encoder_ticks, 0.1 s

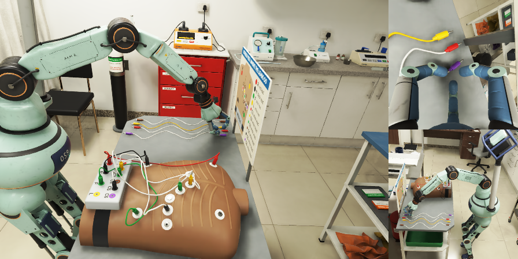R joints -17 57 69 -21 21 89, 712 203 31, 49 5 -87, 52 -81 25, 25, tips 0 -20 133, 18 10 133, -17 10 132. Torso joints 303. Base. Camera 538 -828 631, 5 86 -50, 100 -2 6
1849,2698,2830,1805,2285,3061,25,0,-20,133,18,10,133,-17,10,132,303,0,0,2048

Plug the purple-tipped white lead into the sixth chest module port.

1850,2719,2803,1805,2292,3064,25,0,-21,133,18,10,133,-18,10,132,303,0,0,2048
